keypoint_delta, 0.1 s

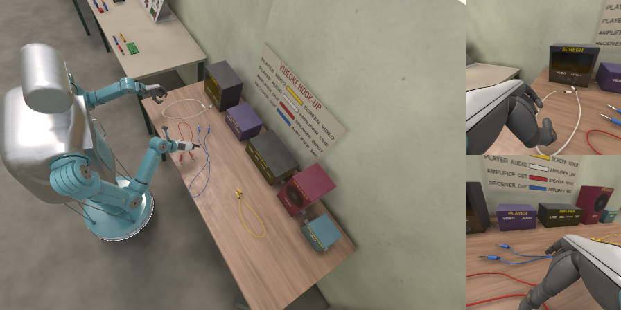R -104 1119 691, 9 83 56, 99 -1 -15, 72, tips 15 -12 123, 15 105 124, 6 44 75. L -266 1080 968, 60 76 -23, -36 0 -93, 15, tips 17 -26 106, 17 -68 108, 6 -44 74. Base. Camera 1196, 11 86 50, 99 -13 0

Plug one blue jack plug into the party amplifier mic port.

R501500500494501501503501500t500500500i501500500m501500500 L500500500499500497502501505t500501500i500500500m500500500 B556499527
